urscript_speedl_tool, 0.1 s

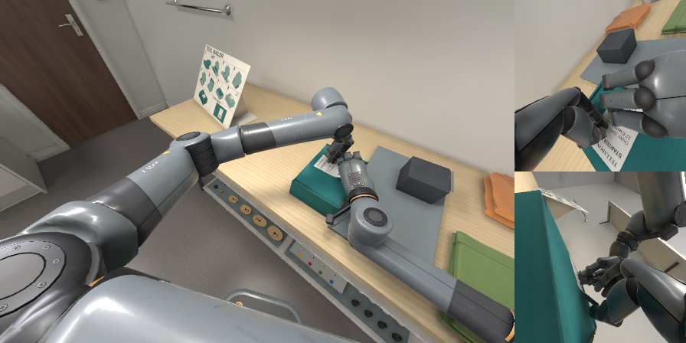R 295 416 372, 45 55 70, -29 -65 70, 25, tips 17 26 124, 25 67 125, 6 67 125, -14 67 121. L 265 429 427, -10 99 -9, -91 -13 -40, 0, tips 14 -39 123, 24 -48 124, 6 -50 123, -13 -52 121. Base. Camera 1318, 0 76 65, 100 0 0

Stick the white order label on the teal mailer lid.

speedl(in_tool([-0.001, -0.014, -0.004, 0.24, -0.06, -0.31]), a=5) # right
rq_move(189) # right
set_thumb([0.000, 0.000, 0.000]) # right
set_index([0.000, 0.000, 0.000]) # right
set_middle([0.000, 0.000, 0.000]) # right
set_ring([0.000, 0.000, 0.000]) # right
speedl(in_tool([0.000, 0.000, 0.000, 0.00, 0.00, 0.00]), a=5) # left
rq_move(255) # left
set_thumb([0.000, 0.000, 0.000]) # left
set_index([0.000, 0.000, 0.000]) # left
set_middle([0.000, 0.000, 0.000]) # left
set_ring([0.000, 0.000, 0.000]) # left
set_base([0.000, 0.000, 0.00])
